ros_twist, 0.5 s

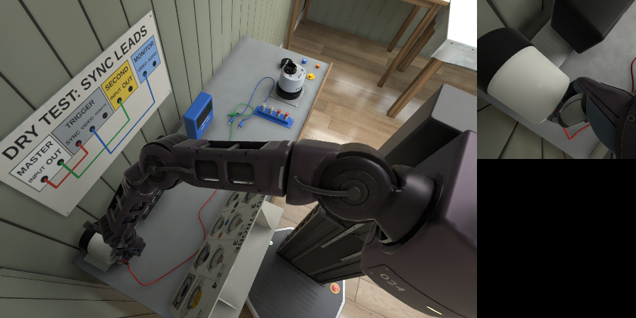R 367 -532 829, 70 8 -71, -70 -10 -71, 7, tips 11 29 105, 19 49 105, 4 49 105, -9 36 47, -18 35 43. Base. Camera 291 -221 1644, -43 -25 -87, -57 82 5

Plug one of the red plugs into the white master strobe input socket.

twist: {linear: {x: 0.000, y: 0.000, z: 0.000}, angular: {x: 0.00, y: 0.00, z: 0.00}}
gripper: {position: 0.021}
thumb: {thumb_x: -0.004, thumb_y: -0.046, thumb_z: 0.011}
index: {index_x: 0.001, index_y: 0.034, index_z: 0.006}
middle: {middle_x: 0.000, middle_y: 0.032, middle_z: 0.009}
ring: {ring_x: 0.000, ring_y: -0.002, ring_z: 0.007}
little: {little_x: -0.001, little_y: -0.003, little_z: 0.003}
cmd_vel: {linear: {x: 0.000, y: 0.000}, angular: {z: 0.000}}
